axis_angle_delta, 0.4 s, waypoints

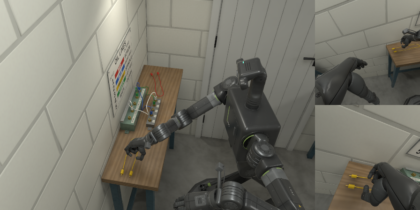R 568 48 79, 21 25 -95, 86 -50 6, 11, tips 17 29 107, 17 66 108, 7 44 74, -10 40 66, -21 39 60. L 347 403 256, 0 -34 -94, -100 0 0, 96, tips 15 12 123, 21 -106 124, 4 -106 125, -13 -107 122, -28 -104 102. Base. Camera 522 955 1296, -6 -73 -69, -100 8 0

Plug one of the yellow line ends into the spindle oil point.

right position: 0.8 2.0 -3.9; rotation: 0.56 0.20 -0.80 10.2; gripper: 1.1; index: 0.0 0.1 0.0; middle: 0.0 0.0 0.0; ring: 0.0 0.0 0.0; little: 0.0 0.0 0.0
left position: 0.0 -0.1 0.0; rotation: 0.94 -0.28 -0.19 0.1
base: 0.0 0.0 0.0
